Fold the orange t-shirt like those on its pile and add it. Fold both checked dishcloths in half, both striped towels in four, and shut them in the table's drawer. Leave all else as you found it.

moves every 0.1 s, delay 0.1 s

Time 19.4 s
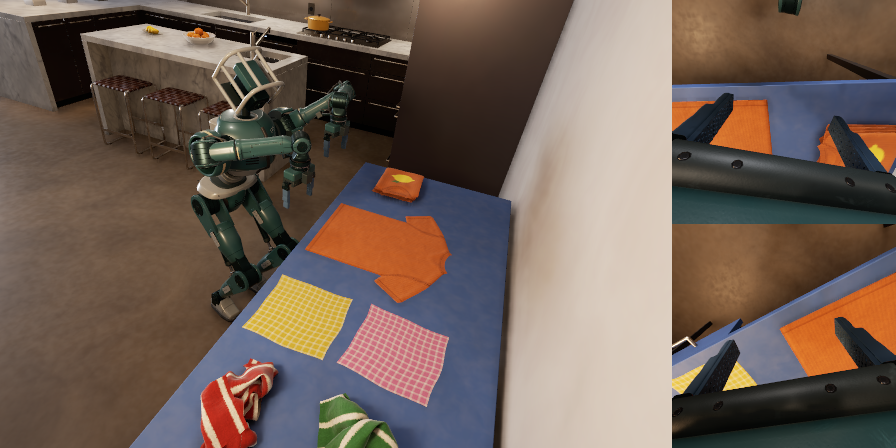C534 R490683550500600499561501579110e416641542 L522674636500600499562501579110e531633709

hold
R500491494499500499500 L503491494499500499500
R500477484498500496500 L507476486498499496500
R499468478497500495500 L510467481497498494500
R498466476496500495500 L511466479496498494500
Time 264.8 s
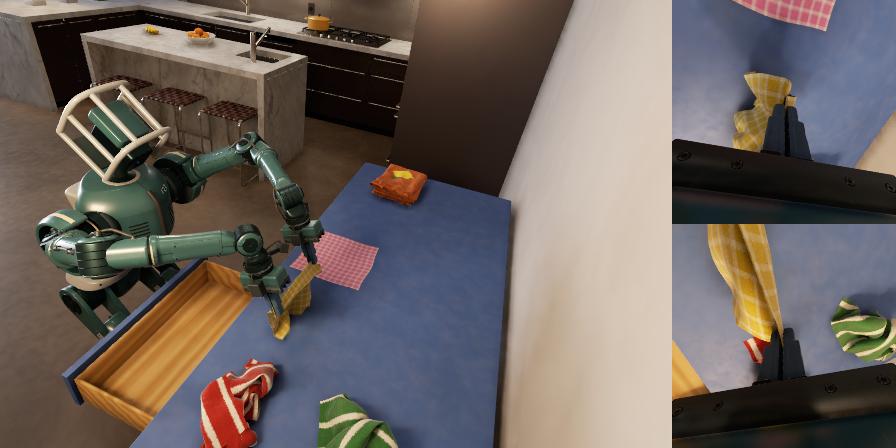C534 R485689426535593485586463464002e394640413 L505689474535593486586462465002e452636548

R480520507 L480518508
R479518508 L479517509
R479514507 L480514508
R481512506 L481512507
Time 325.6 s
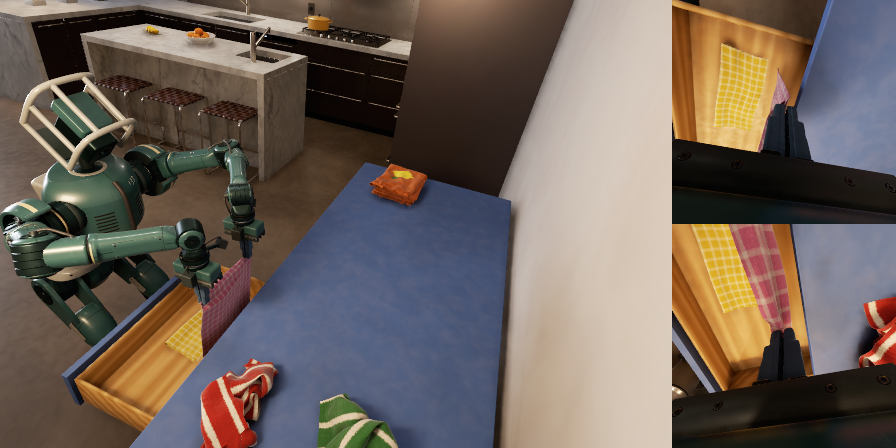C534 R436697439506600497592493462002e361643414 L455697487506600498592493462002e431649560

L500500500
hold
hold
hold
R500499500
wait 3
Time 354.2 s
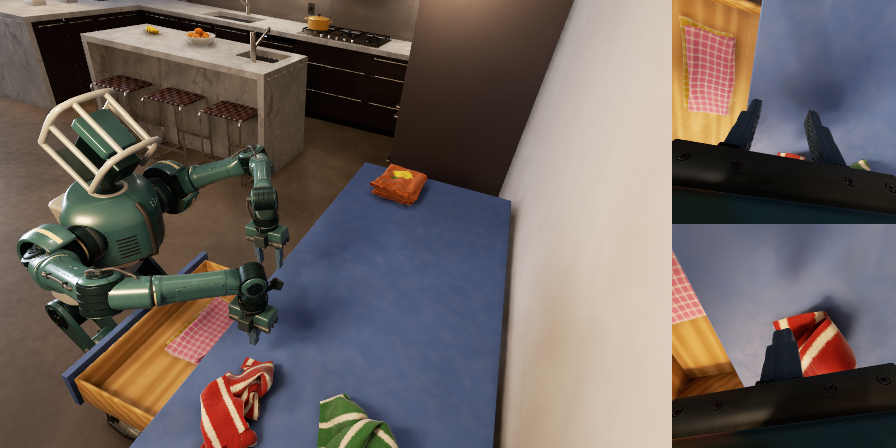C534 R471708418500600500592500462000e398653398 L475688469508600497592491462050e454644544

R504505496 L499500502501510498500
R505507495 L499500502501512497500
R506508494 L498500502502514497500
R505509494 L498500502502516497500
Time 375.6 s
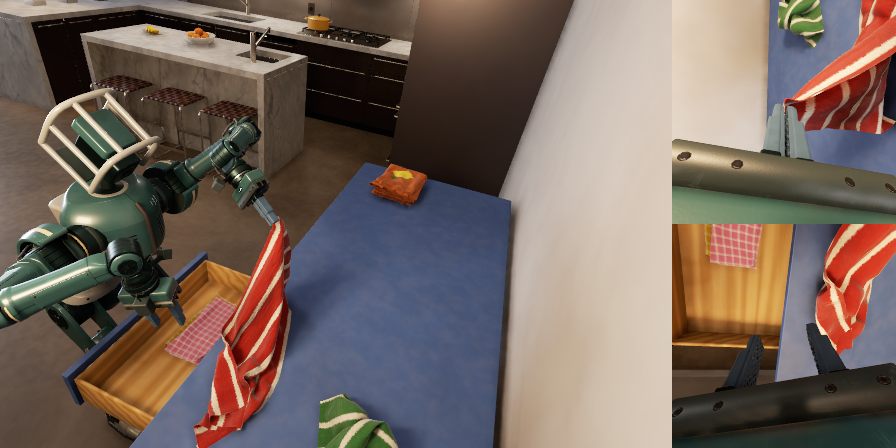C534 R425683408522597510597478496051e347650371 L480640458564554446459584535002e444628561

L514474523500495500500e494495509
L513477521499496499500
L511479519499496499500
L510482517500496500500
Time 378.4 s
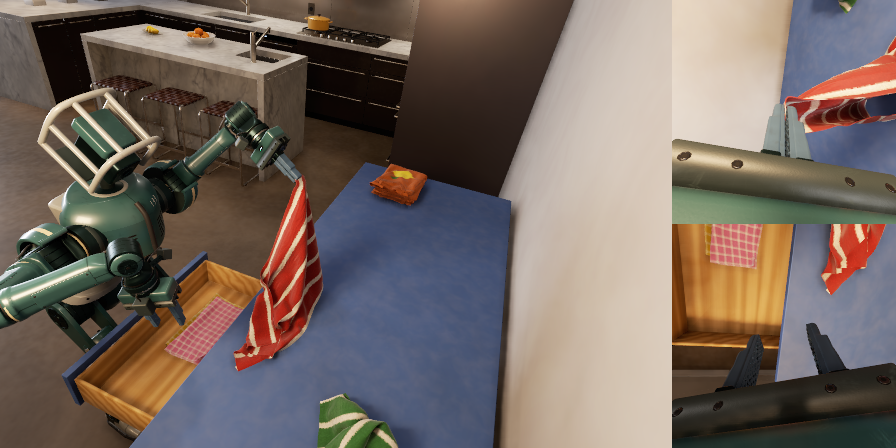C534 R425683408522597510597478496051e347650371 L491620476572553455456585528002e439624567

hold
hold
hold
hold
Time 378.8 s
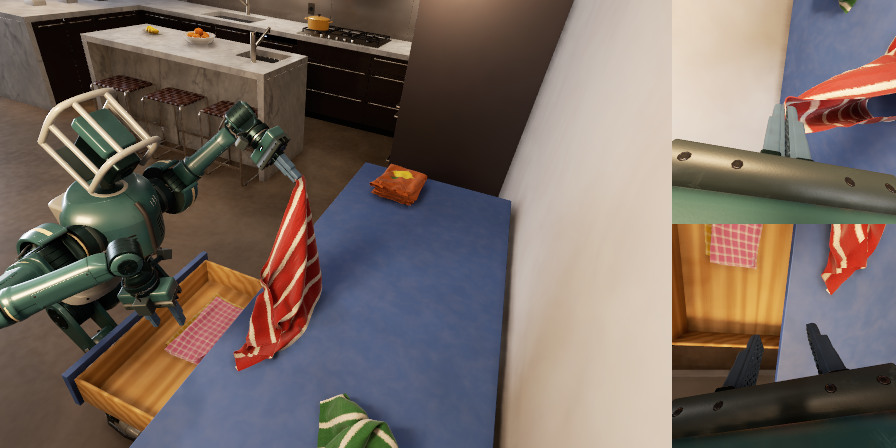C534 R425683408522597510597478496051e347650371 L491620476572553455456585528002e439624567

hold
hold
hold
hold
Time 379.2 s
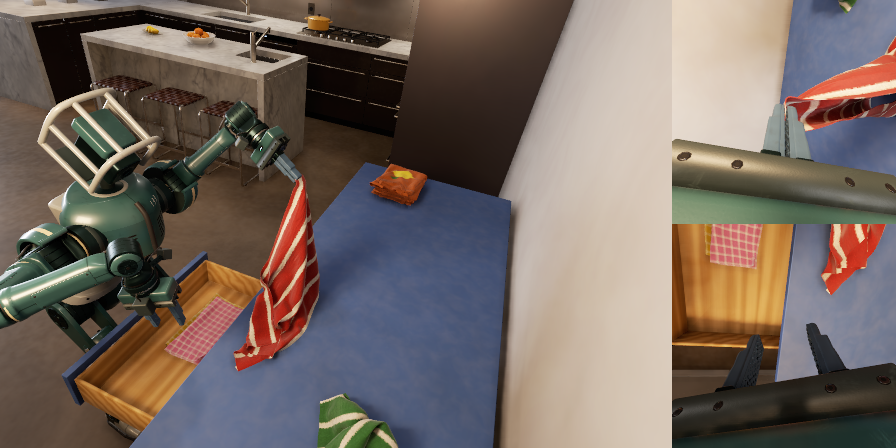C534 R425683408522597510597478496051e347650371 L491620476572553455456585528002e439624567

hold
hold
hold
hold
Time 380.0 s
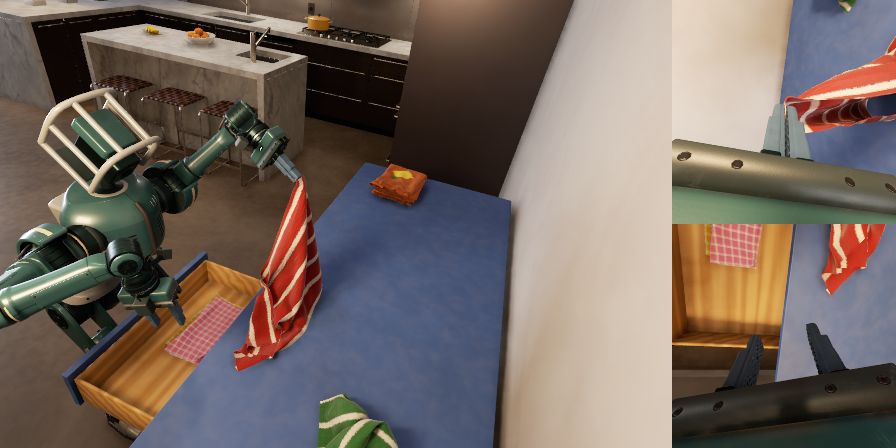C534 R425683409523597510597478496051e347650371 L491620476572553455456585528002e439624567

R504499514502506494500 L500495500499500500500
R505499516503507493500 L500495500
R506499519504508492500e497497501 L501494500499500499500
R507498522505509491500e497496501 L501493500
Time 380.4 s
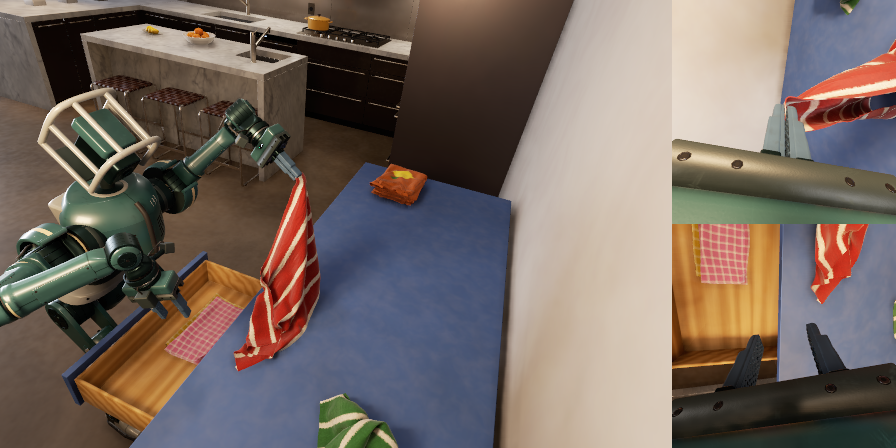C534 R428682415533594511594469486051e347650371 L491618476572552454456585528002e439624567

R508498525505510489500e500496502 L500492500499500499500
R509498526505511488500 L500491500499500498500
R509497526506512488500 L500490500
R511497526506513488500 L500490500499500499500
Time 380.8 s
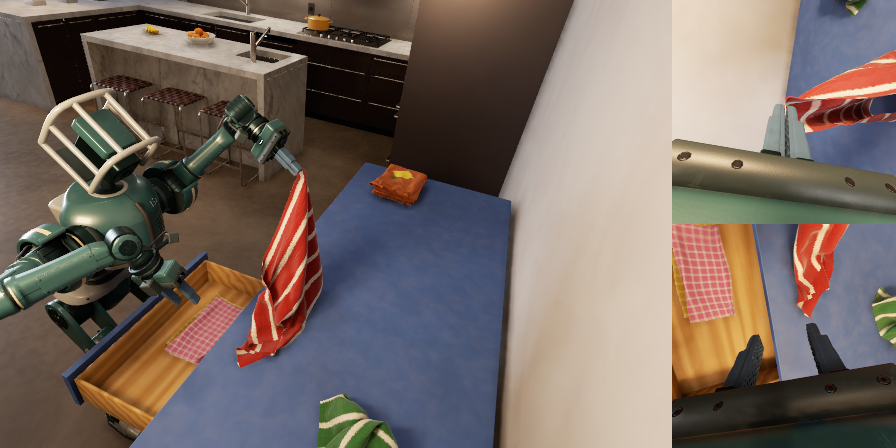C534 R432682426550586510584455469051e347648372 L492615476573550453458587527002e439623566

R512497525506513487500 L500491500499500499500
R513497523507512487500 L501491500499500498500
R514498521509510489500 L501491500
R515499520512507492500e512495505 L501491500499500499500
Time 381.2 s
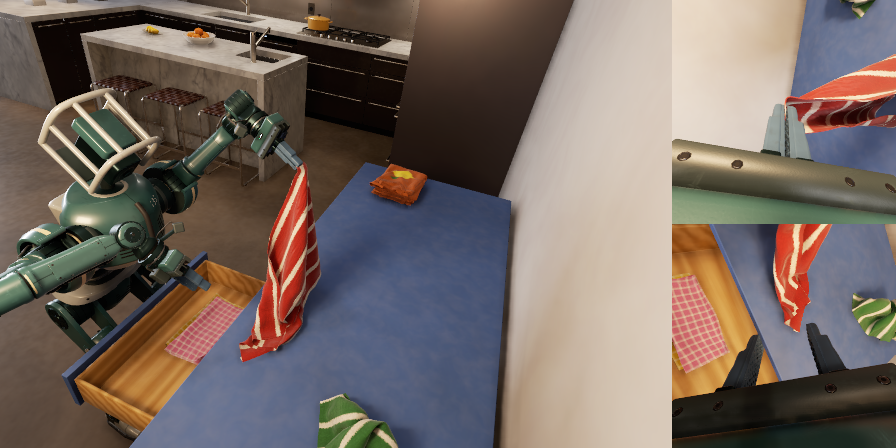C534 R437680436567574507566444450051e351645374 L492610476574548453460588526002e438623565

R515498521515504494500 L501491500499499499500
R514498521517502494500 L500491500499499498500
R514498521518501495500 L500491499
R514498521518501495500 L500490499499500499500
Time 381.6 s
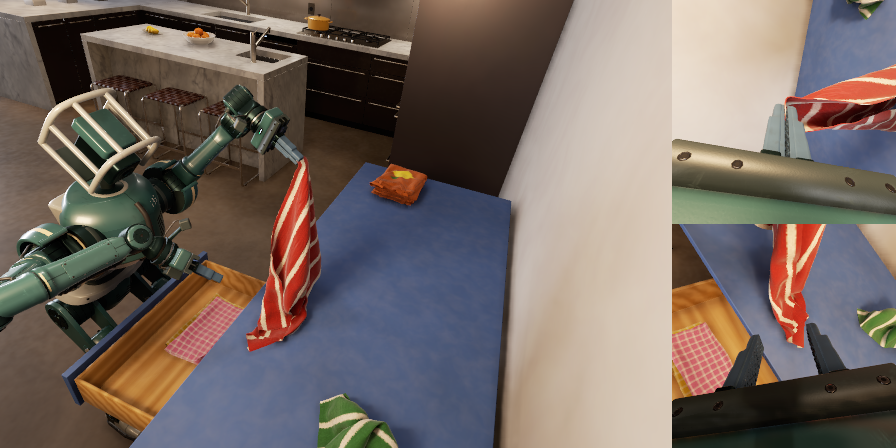C534 R444680446575563519557451434051e356645375 L492607476575546453461589524002e437621564

R515497520518501495500 L500490500499500499500
R514498519519501495500 L500490500499500498500
R514497519519501495500 L501491500
R513497519518500495500 L501491500499500499500
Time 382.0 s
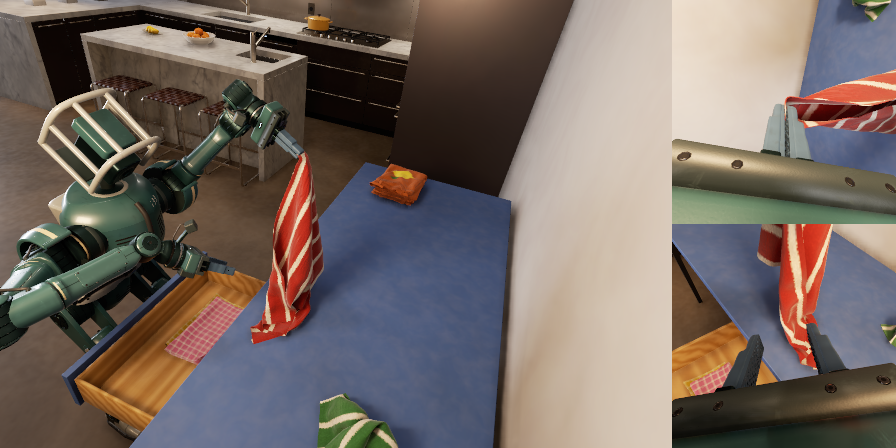C534 R451679454580550533553467422051e362650374 L492602476576544452463590523002e436620563

R512497518517500495500e514517500 L500491500499500499500
R512498517517501496500e515518501 L500491500499500498500
R511498515516501496500 L500492500
R510498512514501496500 L501493500
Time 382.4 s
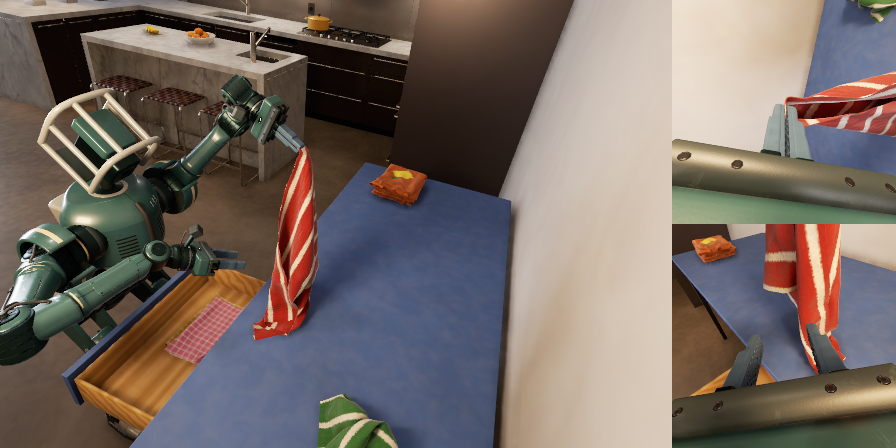C534 R457678462583533544551485415051e369657374 L492598476577542452464591522002e436619562

R508498510512501496500 L500494500500500499500
R507498509510500497500 L500495500499500499500
R506499507508500498500 L500495500499500499500
R504499505506500498500 L500497500
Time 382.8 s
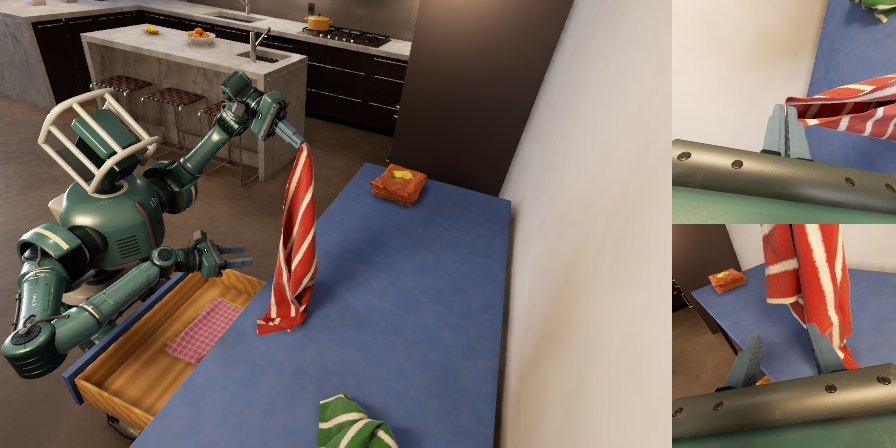C534 R460677467585521548550497413051e374668375 L492596476577541451465591522002e435619561

R502499503 L500498500
R501500501501500500500
R500500500
hold
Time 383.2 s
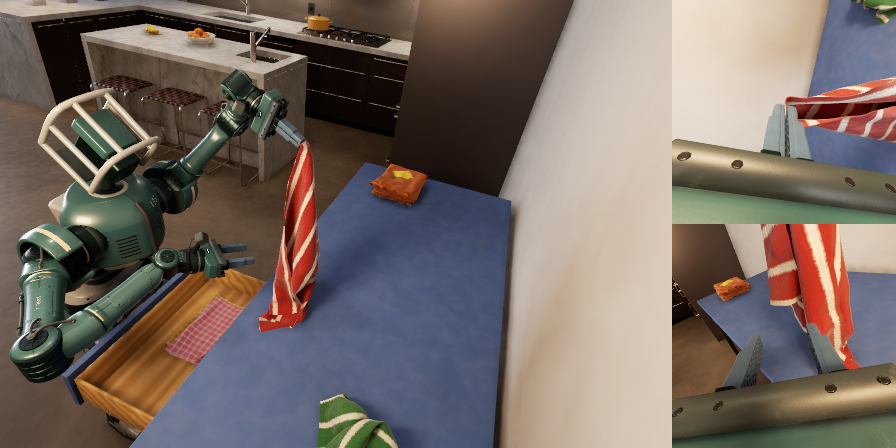C534 R461676468585518549550500413051e376672375 L492595476577541451466591522002e435619560

hold
hold
hold
hold
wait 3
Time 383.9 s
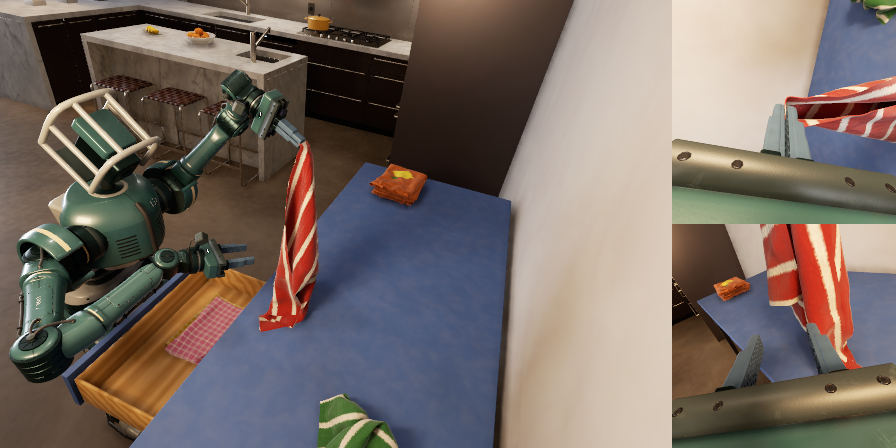C534 R461676468585518549550500413051e376672375 L492595476577541451466591522002e435619560

hold
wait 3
R500505502499500501500 L501506503500501501500
R500510504499500502500 L502513506501501502500
R500515506498500503500 L504520510502502503500e503506515
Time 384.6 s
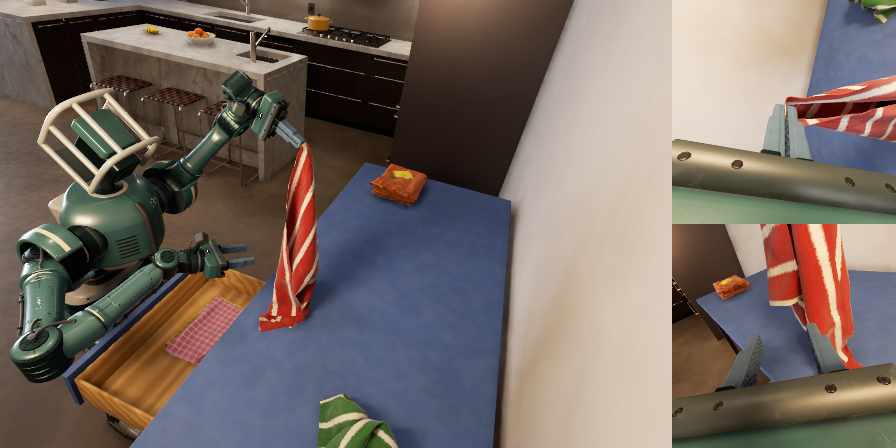C534 R461678468585519549550500413051e376672376 L493597476576542451465591522002e435619561

R499518507497500504500 L505525512502502503500
R499519508497500505500e509499506 L505526513502502504500
R500519508497500505500e509497506 L505527513502502504500
R500519508497500505500 L504526513502502504500
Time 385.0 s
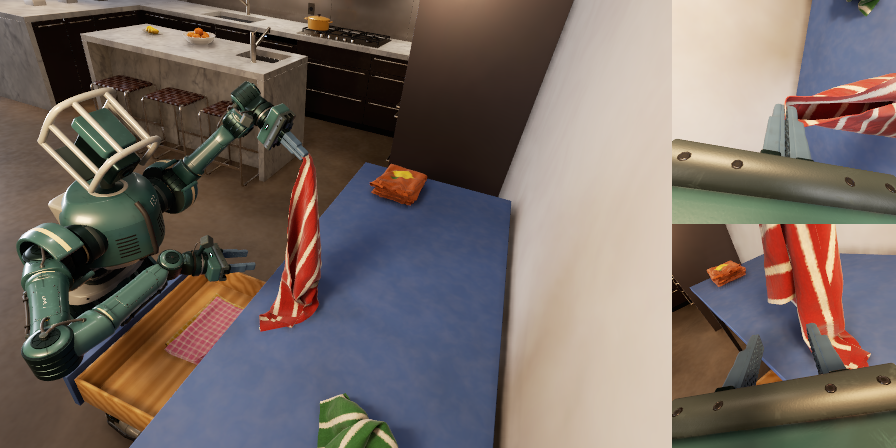C534 R461686472584526548550500413051e380673377 L495608482573547450461588526002e438623568

R499518507497500505500 L505525513503502504500
R499515506498500504500 L504520511502502503500
R499511504499500503500 L502516507501501503500
R499506503 L501508504501501502500
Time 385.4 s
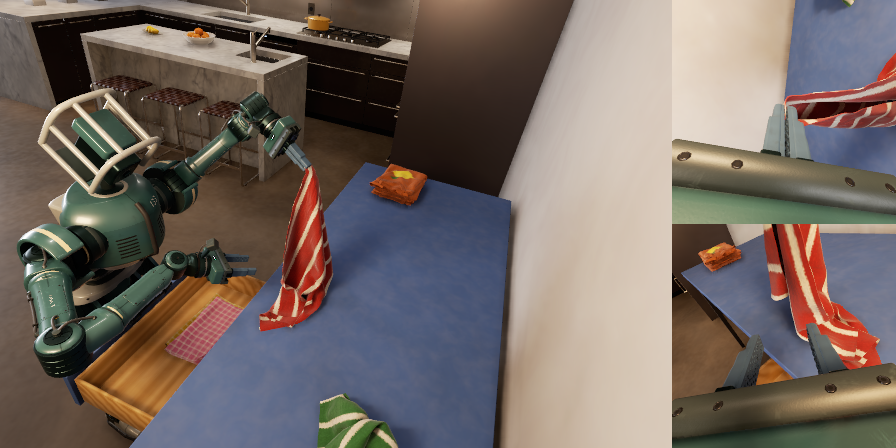C534 R461693474582533547550500413051e383673380 L497618487569552449458586530002e440629575

hold
R500500500
hold
hold
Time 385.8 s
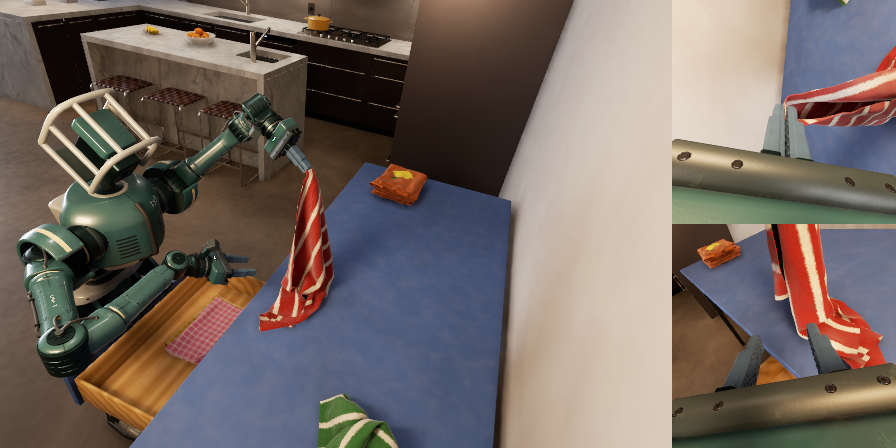C534 R461694475582534547550501413051e384674380 L497619487568553449457585532002e440630576

hold
B499503500
B499508500
L500500501 B500513500
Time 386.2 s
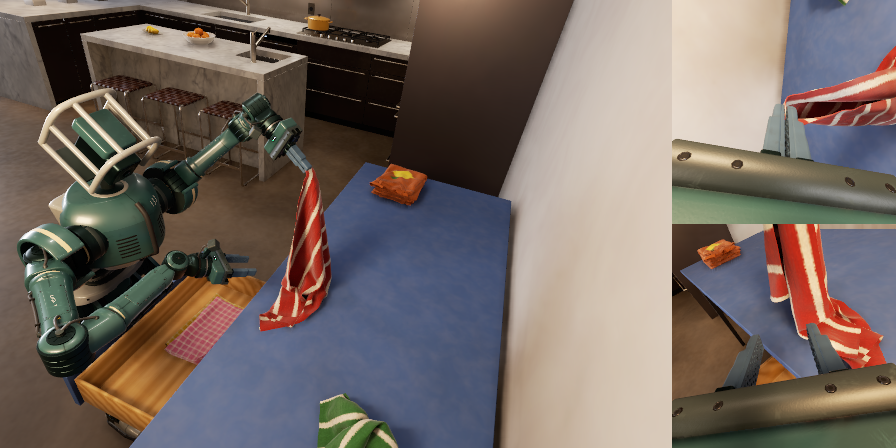C534 R461694476582534547550501413051e384674381 L497619488568553449457585532002e440630576

B501518500
B500522500
B500525500
B500529500
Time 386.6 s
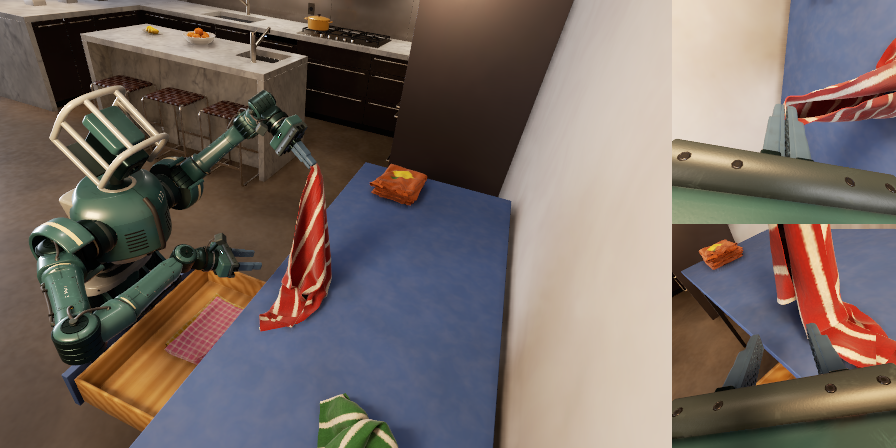C534 R464694483582534547550501413051e387674387 L501619496568553449457585532002e443630583

B500532500
B500534500
B500535500
B500536500
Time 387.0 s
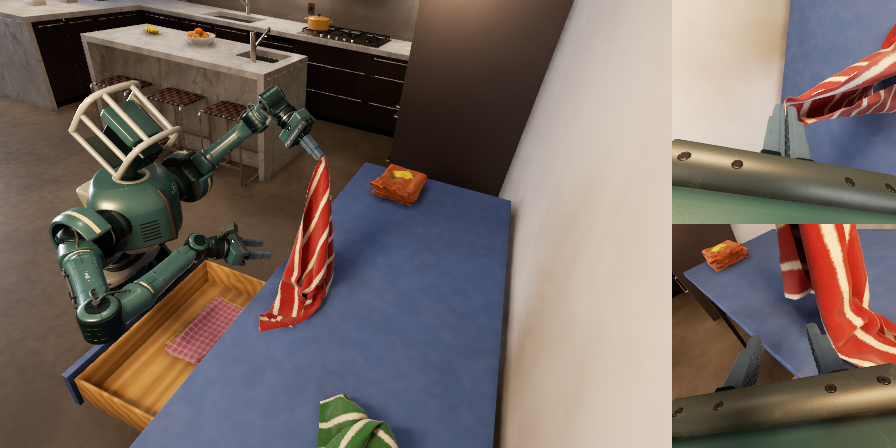C534 R470694497582534547550501413051e392674400 L506619509568553449457585532002e448630596

B500536500
B500535500
B500534499
B500532499
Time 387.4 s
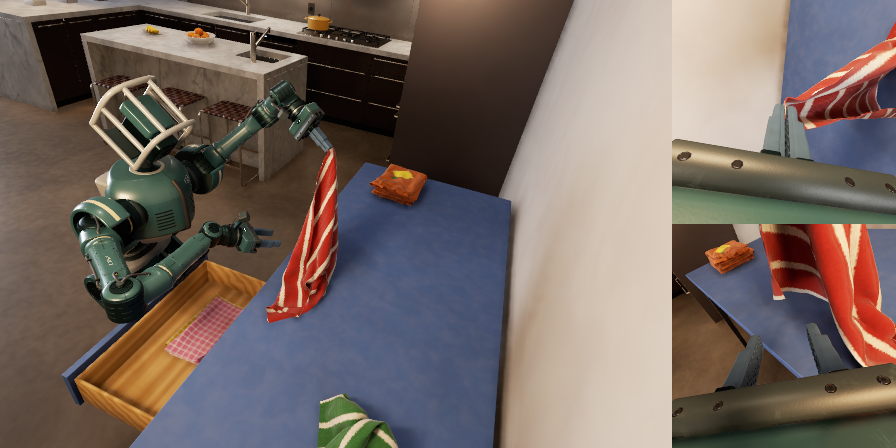C534 R476694511582534547550501413051e398674415 L512619524568553449457585531002e455630611

B500529500
B500526500
B500522500
B500518500
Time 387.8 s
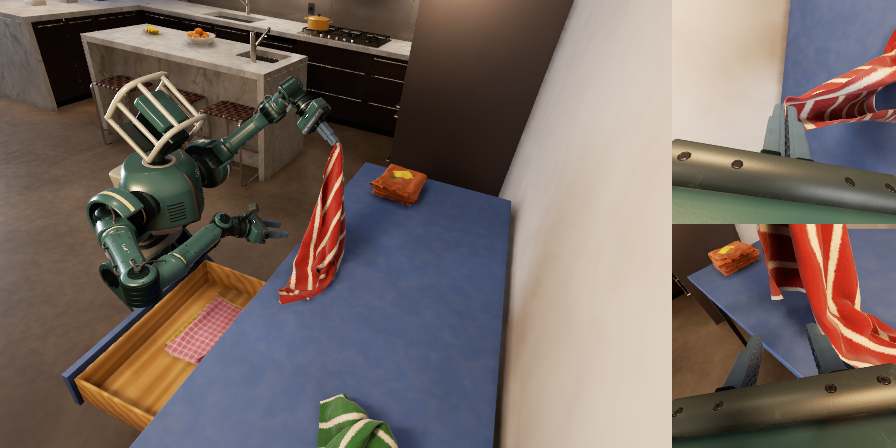C534 R480694523582534547549501413051e403674427 L517619535568553449457585532002e460630623

B500513500
B500509500
hold
hold
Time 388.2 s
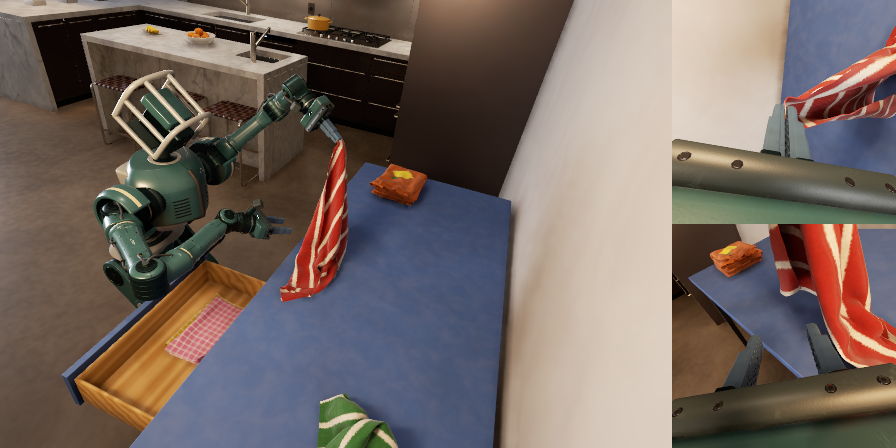C534 R482694528582534547550501413051e406674433 L519619540568553449457585532002e462630628

hold
hold
hold
hold
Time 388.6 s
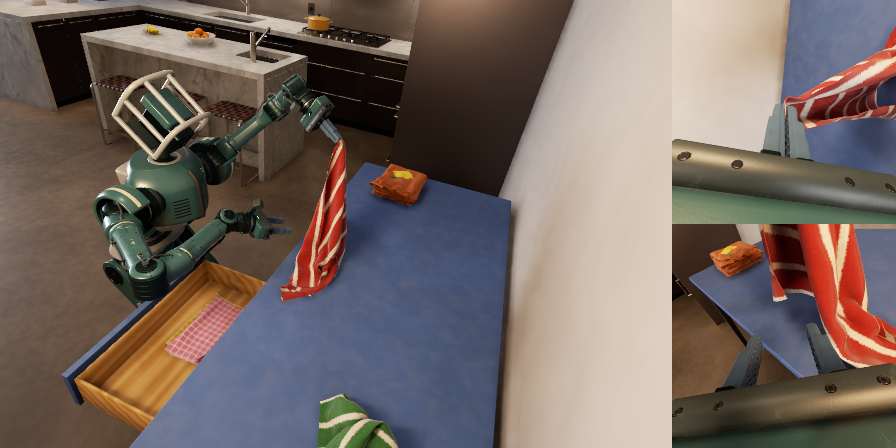C534 R482694528582534547550501413051e406674433 L519619540568553449457585532002e462630628

hold
hold
hold
hold
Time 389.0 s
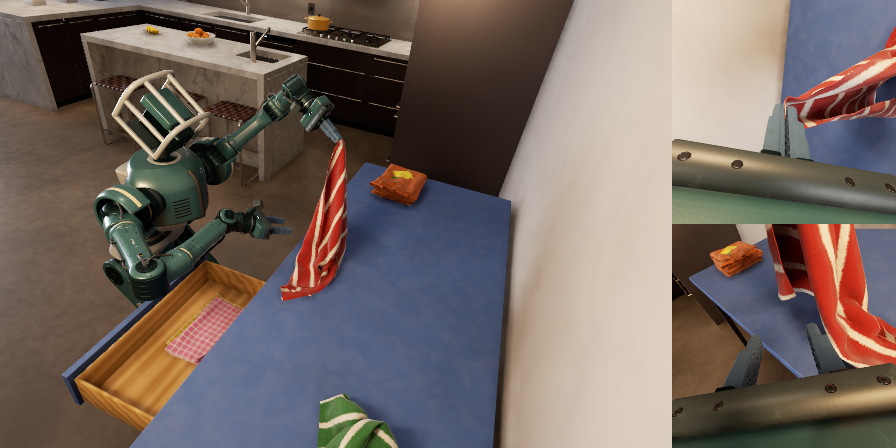C534 R482694528582534547550501413051e406674433 L519619540568553449457585532002e462630629

hold
hold
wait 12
R504500503
R510501506
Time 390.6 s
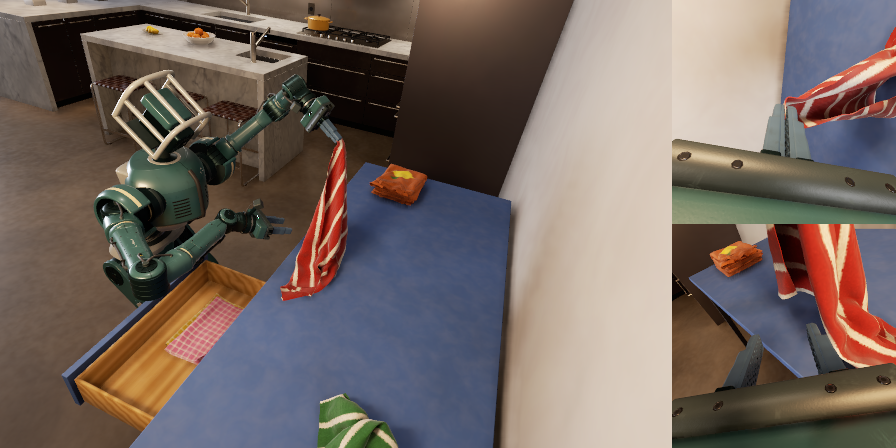C534 R483694528582534547550501413051e406674433 L519619540568553449457585532002e462630629

R515502508499499501500
R518502509
R520503509499499501500
R521504509499499502500
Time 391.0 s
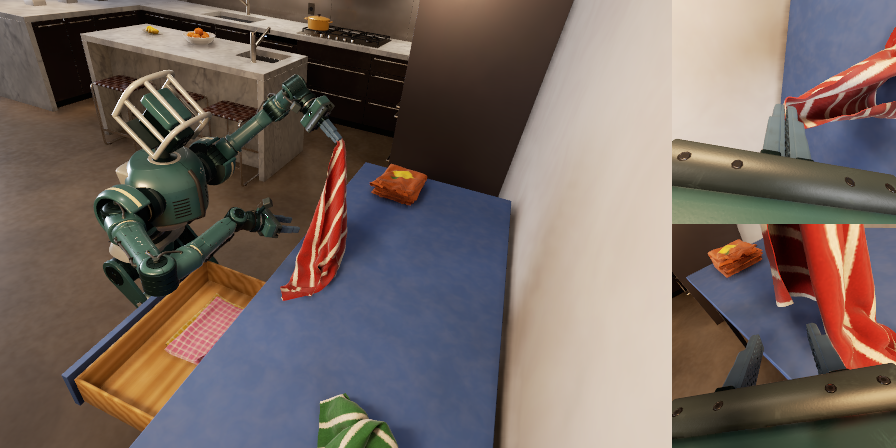C534 R490695531581535547550500414051e411674437 L519619540568553449457585532002e462630629

R521504508499498502500e512492512
R521504507499497501500e510490511
R520505506499496501500
R519506505499495502500
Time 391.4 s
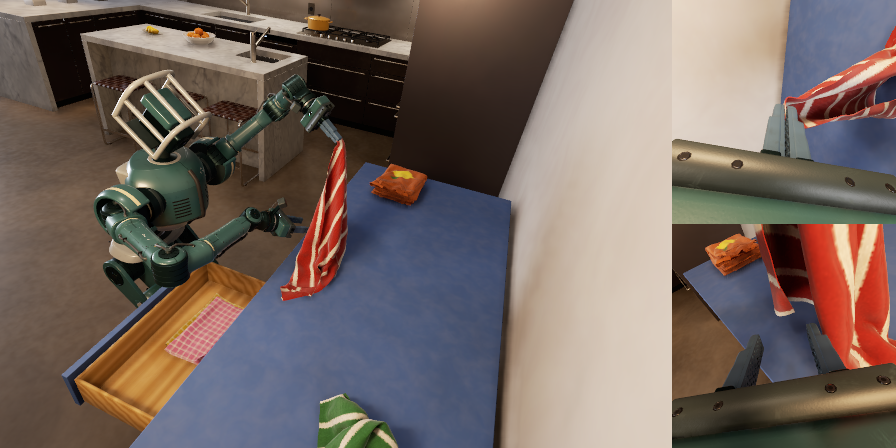C534 R499697534578538550554500416051e416671442 L519619540568553449457585532002e462630629

R516505503499496502500
R511503502499497501500
R506502501
hold
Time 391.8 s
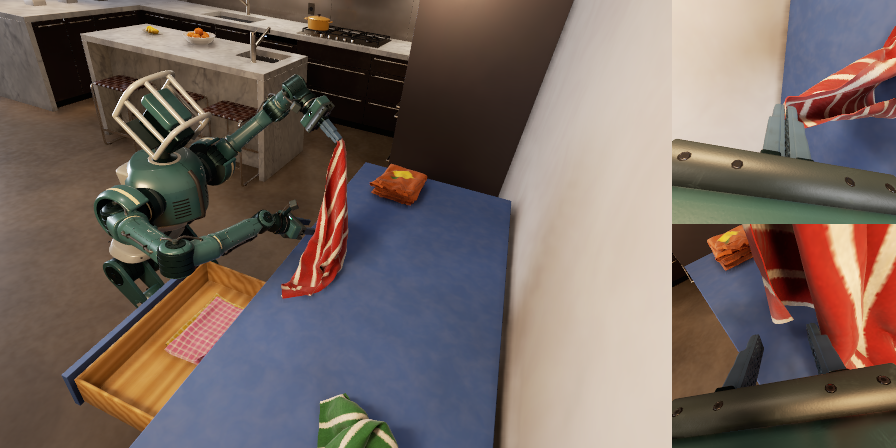C534 R506699535574541553558500419051e419667446 L519619540568553449457585532002e462630628

hold
hold
hold
hold
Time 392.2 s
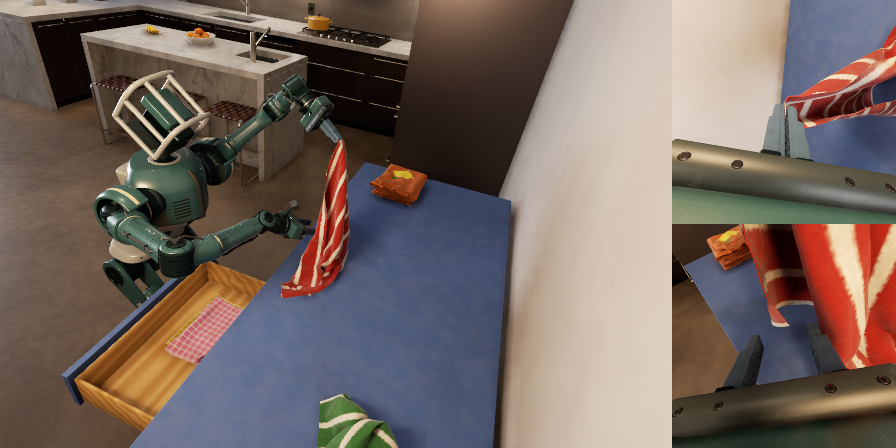C534 R506699536574541553558500419051e420667446 L519619540568553449457585532002e462630628

hold
hold
hold
hold
hold
